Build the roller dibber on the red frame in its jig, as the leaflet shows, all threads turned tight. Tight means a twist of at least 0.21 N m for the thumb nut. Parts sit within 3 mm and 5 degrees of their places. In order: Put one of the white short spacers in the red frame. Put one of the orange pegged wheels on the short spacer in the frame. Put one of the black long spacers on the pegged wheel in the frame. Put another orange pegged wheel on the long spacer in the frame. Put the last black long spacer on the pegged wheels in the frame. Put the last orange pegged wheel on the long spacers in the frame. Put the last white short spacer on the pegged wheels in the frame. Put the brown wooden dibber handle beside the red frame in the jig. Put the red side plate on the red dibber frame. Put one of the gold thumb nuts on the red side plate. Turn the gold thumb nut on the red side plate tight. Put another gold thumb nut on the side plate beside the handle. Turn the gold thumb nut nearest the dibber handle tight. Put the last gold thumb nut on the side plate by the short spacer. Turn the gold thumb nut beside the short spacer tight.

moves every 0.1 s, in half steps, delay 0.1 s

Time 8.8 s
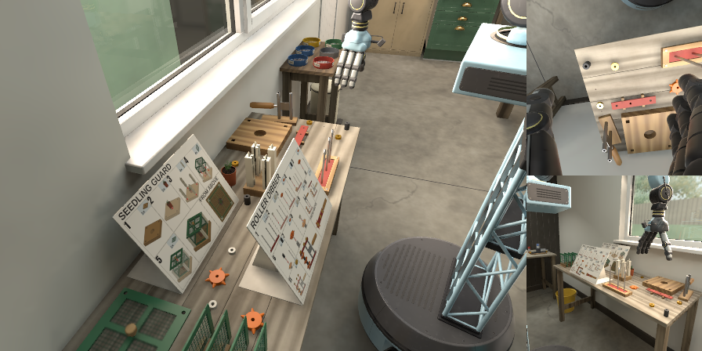C538 R588641593500600500447500415152t500408676i530590678m500590678r470590678e618464558

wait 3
R500498500e504502495
Re507502493
Re508504490
Re508504490
Re510506489
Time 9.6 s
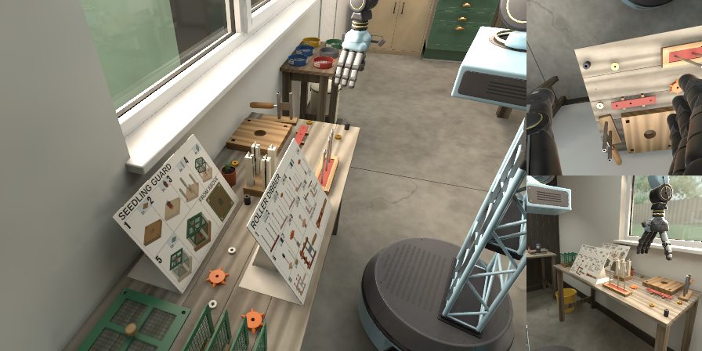C538 R588640592500600500447500415152t500408676i530590678m500590678r470590678e619465557

Re510508486
Re514508484
Re515510483
Re514510481
R500498500e516512480
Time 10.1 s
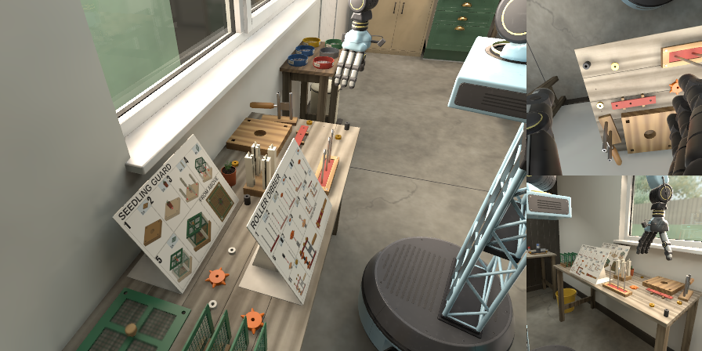C538 R588640593500600500447500415152t500408676i530590678m500590678r470590678e622467554

Re518514479
Re518516476
Re518518476
Re518518476
Re518518476
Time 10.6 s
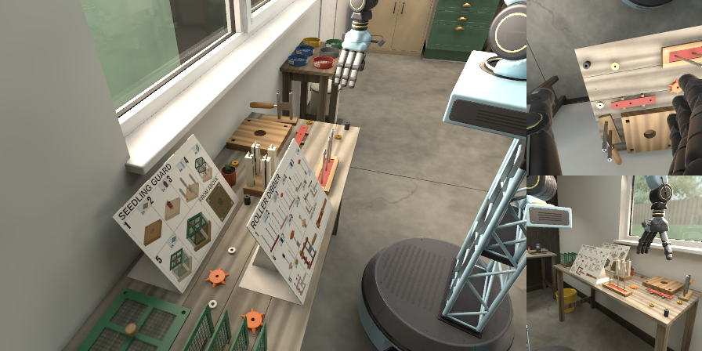C538 R588640593500600500447500415152t500408676i530590678m500590678r470590678e626471548

Re518520476
Re517520475
Re517520475
Re515522476
Re515522476
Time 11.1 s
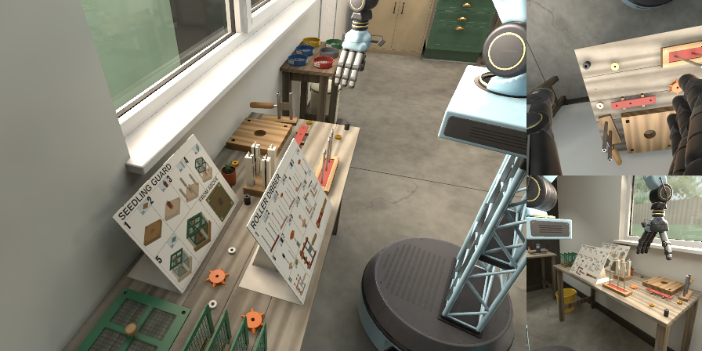C538 R588640592500600500447500415152t500408676i530590678m500590678r470590678e631476541

Re516524478
Re515524476
Re515524476
Re515524476
Re514526477
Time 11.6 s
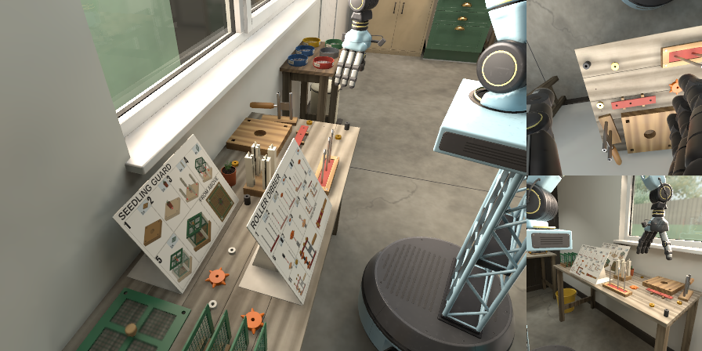C538 R588640593500600500447500415152t500408676i530590678m500590678r470590678e636482535

Re513526475
Re514528477
Re514528477
R500502500e512528478
Re510524482
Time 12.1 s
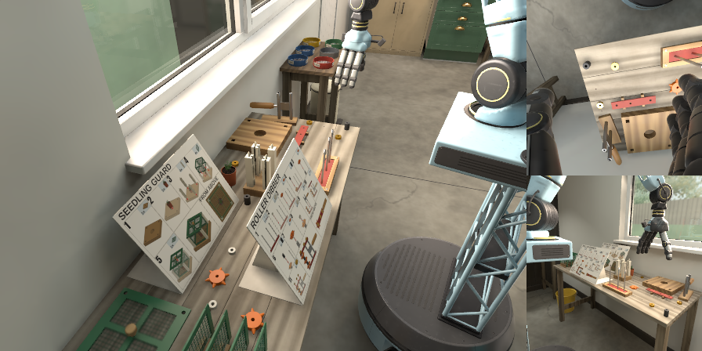C538 R588640592500600500447500415152t500408676i530590678m500590678r470590678e640489528

Re507518486
Re505514490
Re505514492
hold
Re503508493
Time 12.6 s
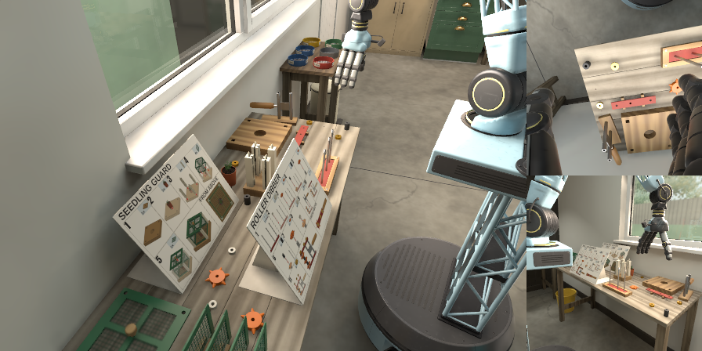C538 R588640593500600500447500415152t500408676i530590678m500590678r470590678e642494524

R500502500
hold
hold
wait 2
Ri500507497r500507497
Ri500517491r500517491
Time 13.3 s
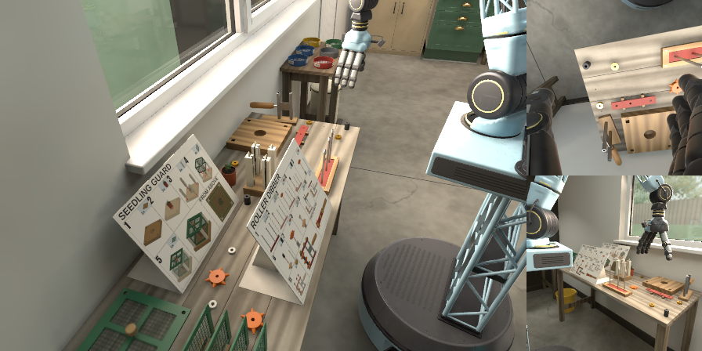C538 R588641593500600500446500416152t500408676i530590678m500590678r470590678e642495523

Ri500523487r500523487
Ri500522486r500522486
Ri500515489r500515489
Ri500511492r500511492
hold
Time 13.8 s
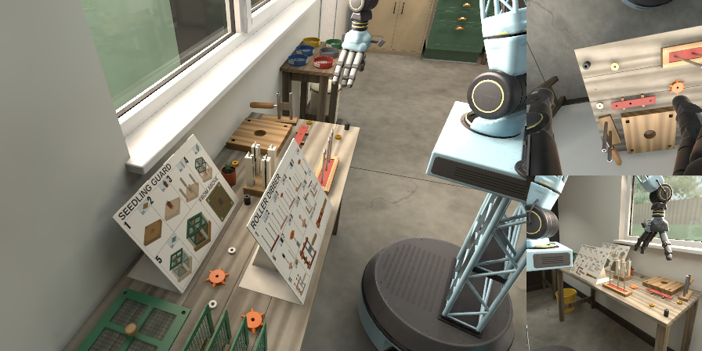C538 R588641593500600500446500416152t500407676i530617663m500590678r470617663e642495523

Ri500504497r500504497
R498496497t500502500m500498500
R491482487500502500500t500506500m500495500
R483468470500504500500t500508500m500492500
R467462445500510500500t500510500m500491500
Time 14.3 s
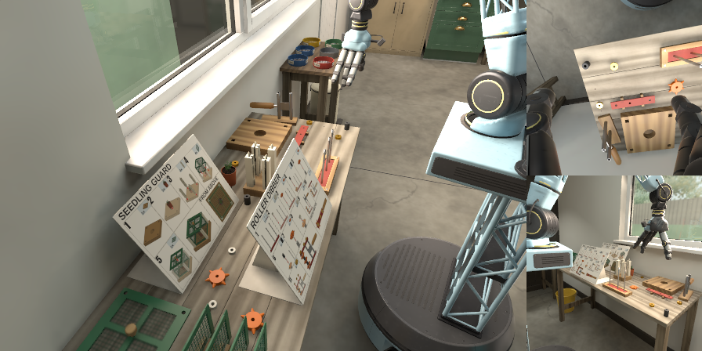C538 R588639592500600500446500416152t500410676i530625657m500587679r470625657e642495522

R451464424500514500500t500510499m500490499
R440470410500516500500t500509499m500490499
R437474402499518498500t500507500m500490500
R435478399497520499500t500506500m500490500
R435480399498518501500t500506500m500489500
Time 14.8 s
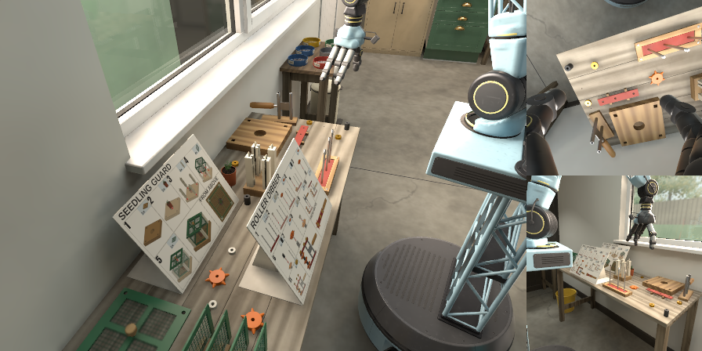C538 R575630571501600501435501424124t500424676i530625657m500571678r470625657e643490509

R435484399498518501500t500507500m500489500
R437486398498518501500t500508500m500489500
R435488399498518501500t500508500m500489500
R435488399498518501500t500509500m500495500
R435490399497518499500t500509499m500495500
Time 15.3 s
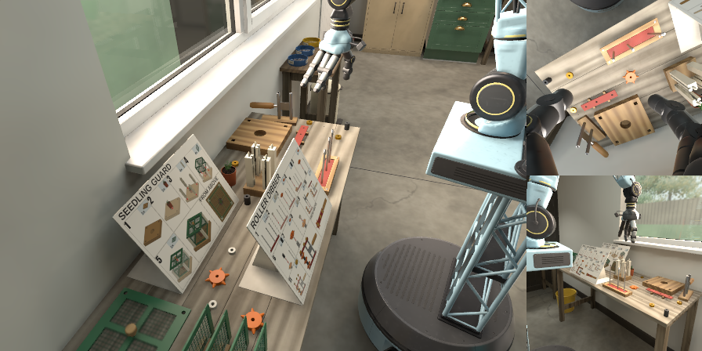C538 R558626544500600501423501436097t500434676i530625657m500554678r470625657e641489499

R435492399497520499500t500509499m500496500
R435492399498520501500t500509500
R435492399498518501500t500498500
R435494399498518501500t500506500i500498502m500486498r500498502
R435496399498518501500t500502500i500500499m500499500r500500499
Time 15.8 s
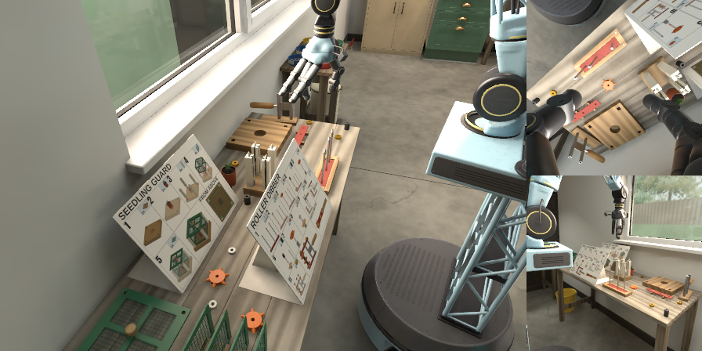C538 R541623516501600500412501452081t500444676i530625657m500549678r470625657e635490495

R435496399498518501500t500505500
R435496399498518501500t500504500i500502498r500502498
R435498399498518501500t500503500i500505496r500505496
R434500397500518500500
R436500396500518500500i500502498r500502498
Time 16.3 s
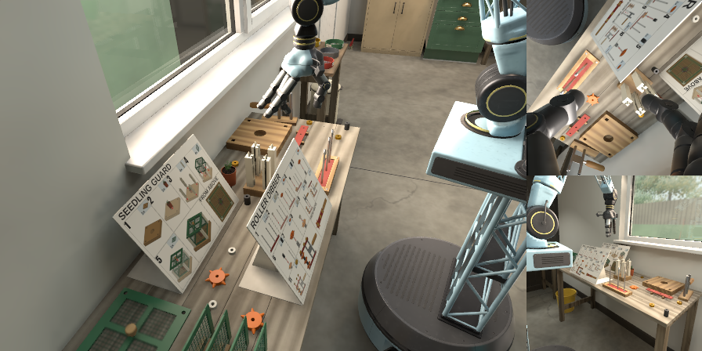C538 R524623489501600500405501468075t500449676i530622659m500547678r470622659e623493491

R435500399498518501500
R436502401499520503500
R435502399499520503500
R436504396498518501500
R435504399498518501500
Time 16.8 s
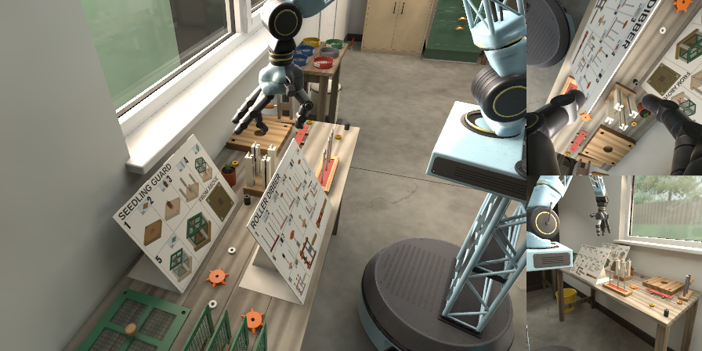C538 R507623461501600501401501486075t500449676i530624657m500547678r470624657e606500484

R435506399499518503500
R435508399499518503500
R435510399498518501500
R435510399498518501500
R435512399501518502500
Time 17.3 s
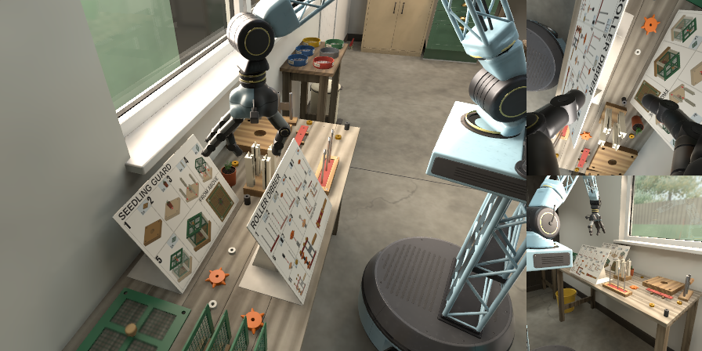C538 R490625433501600500400501503075t500449676i530624657m500547678r470624657e589511472

R438516400501518502500
R438520400499518503500
R436522401499518503500
R437528402499518503500
R440536406498518501500
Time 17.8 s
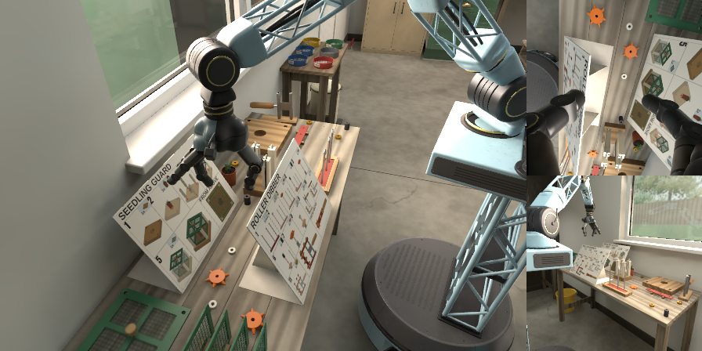C538 R473629406501600501402501521075t500449676i530624657m500547678r470624657e573529455

R448540419498516501500
R457544437499512503500
R473546458499508503500
R485542476
R493524493
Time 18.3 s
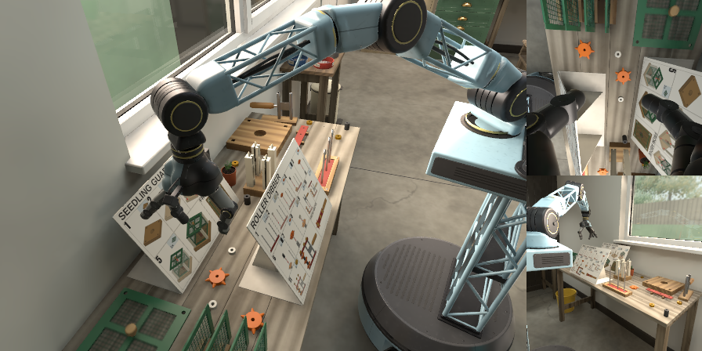C538 R461640386501600501406501533075t500449676i530624657m500547678r470624657e562552439

hold
hold
R501498502
R502500503500504500500t500502500m500498500
R504494514500514500500t500506500m500494500
